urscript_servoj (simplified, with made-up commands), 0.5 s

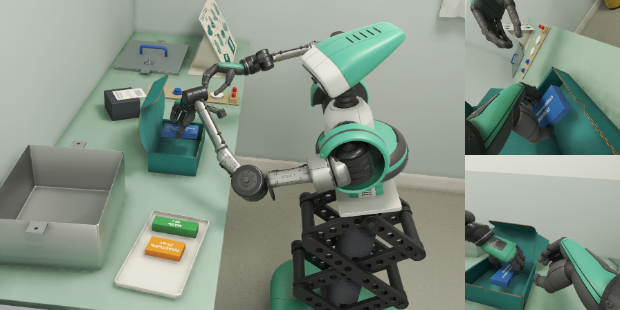R joints 55 106 -33 136 59 -19 81, 525 -232 1008, 44 55 -71, 88 -13 45, 25, tips 14 27 124, 21 67 125, 5 67 126, -12 68 122, -28 69 109. L joints 82 5 -47 78 60 -78 -43, 614 -103 905, 38 -1 -93, 1 100 -1, 53, tips 15 -13 124, 21 -81 125, 4 -81 126, -13 -79 121, -27 -77 109. Torso joints 137. Base. Camera 387 1486 1814, 2 -85 -53, -99 -7 7
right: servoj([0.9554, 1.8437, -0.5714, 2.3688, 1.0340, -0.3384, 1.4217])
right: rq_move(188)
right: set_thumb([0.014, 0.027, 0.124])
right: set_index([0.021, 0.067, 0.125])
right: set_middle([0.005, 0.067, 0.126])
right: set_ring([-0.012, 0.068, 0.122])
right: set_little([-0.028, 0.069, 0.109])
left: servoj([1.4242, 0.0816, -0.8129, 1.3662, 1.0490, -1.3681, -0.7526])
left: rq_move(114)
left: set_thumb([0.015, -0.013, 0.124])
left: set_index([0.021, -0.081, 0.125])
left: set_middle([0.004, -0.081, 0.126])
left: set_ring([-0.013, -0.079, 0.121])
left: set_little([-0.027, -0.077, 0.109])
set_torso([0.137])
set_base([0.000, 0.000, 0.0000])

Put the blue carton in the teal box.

right: servoj([0.9557, 1.8434, -0.5727, 2.3689, 1.0324, -0.3381, 1.4226])
right: rq_move(187)
right: set_little([-0.028, 0.069, 0.110])
left: servoj([1.3321, 0.1152, -0.8702, 1.3755, 1.0241, -1.2650, -0.7828])
left: rq_move(153)
left: set_thumb([0.015, -0.025, 0.123])
left: set_index([0.021, -0.075, 0.124])
left: set_middle([0.005, -0.077, 0.125])
left: set_ring([-0.013, -0.079, 0.122])
left: set_little([-0.027, -0.078, 0.109])
set_base([0.000, 0.000, 0.0001])
